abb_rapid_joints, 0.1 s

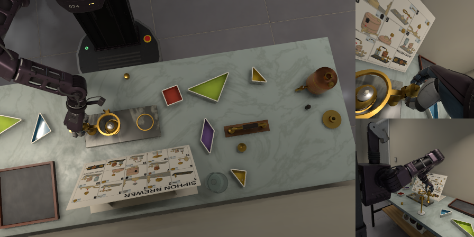R joints 117 16 -133 104 72 -66 121, 533 -71 132, -1 0 -100, 87 -49 -1, 28, tips 13 19 104, 20 60 105, 5 59 104, -9 36 47, -18 35 43. Torso joints 630. Base. Camera 760 234 1266, -17 3 -98, 16 99 0
MoveAbsJ [117.3,15.7,-133.3,104.3,72.4,-66.3,121.1], vmax, fine, tool0;
g_MoveTo 28.3;
Set_thumb [13.1,18.9,103.8];
Set_index [19.8,60.1,105.1];
Set_middle [5.2,59.5,104.4];
Set_ring [-8.8,36.0,47.1];
Set_little [-18.5,35.3,42.9];
Set_torso [629.7];
Set_base [0.0,0.0,0.0];

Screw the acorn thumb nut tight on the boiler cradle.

MoveAbsJ [112.8,28.3,-126.1,109.5,60.0,-58.3,97.3], vmax, fine, tool0;
g_MoveTo 29.9;
Set_thumb [13.1,17.9,104.8];
Set_index [19.8,60.9,105.1];
Set_middle [5.2,60.5,105.4];
Set_ring [-8.8,35.0,51.1];
Set_little [-18.5,34.3,45.9];
Set_torso [628.4];
